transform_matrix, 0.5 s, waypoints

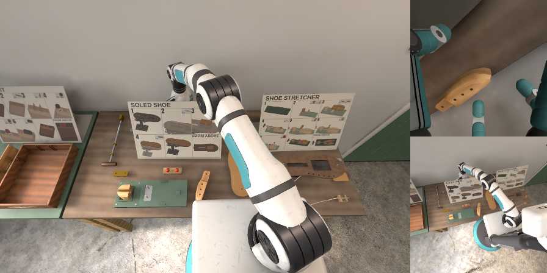R 709 287 94, 0 0 -100, 100 -9 0, 105, tips 0 -61 147, 113 -37 129, 36 49 147, -36 49 146, -114 -37 128. Base. Camera 13 187 917, 54 -2 -84, -3 -100 0
matrix: 0.094 0.996 -0.004 0.709 0.996 -0.094 0.002 0.287 0.001 -0.004 -1.000 0.094; gripper: 0.105; thumb: 0.000 -0.061 0.147; index: 0.113 -0.037 0.129; middle: 0.036 0.049 0.147; ring: -0.036 0.049 0.146; little: -0.114 -0.037 0.128
base: 0.000 0.000 0.000

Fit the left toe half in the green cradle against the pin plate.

matrix: -0.086 0.996 0.000 0.709 0.996 0.086 -0.002 0.287 -0.002 -0.001 -1.000 0.074; gripper: 0.114; thumb: 0.000 -0.066 0.147; middle: 0.039 0.053 0.147; ring: -0.039 0.052 0.146; little: -0.113 -0.036 0.130
